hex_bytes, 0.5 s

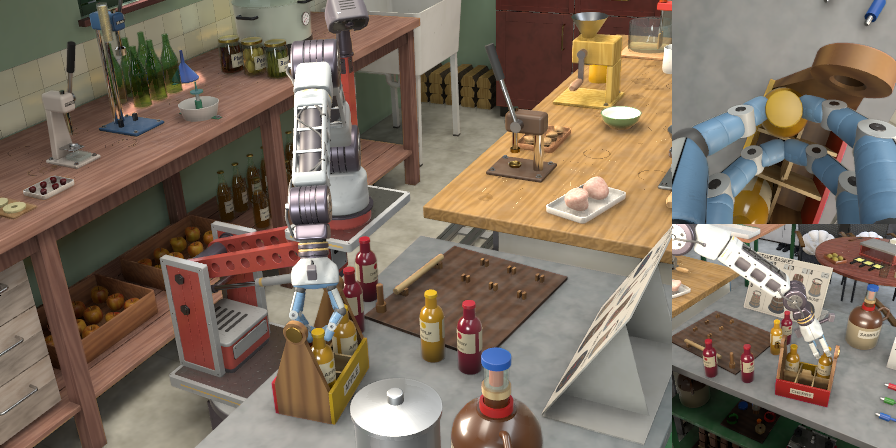R -111 939 1424, -1 89 -46, -100 -1 -1, 17, tips 18 -16 146, 18 17 146, -18 5 141, -18 -5 141. Base. Camera 1110, -4 44 90, 100 8 0

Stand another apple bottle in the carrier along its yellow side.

7847FF8FF7F57DB7FBDD07FE6A58AF8009F092D80092B8B98006CB8C4800800800
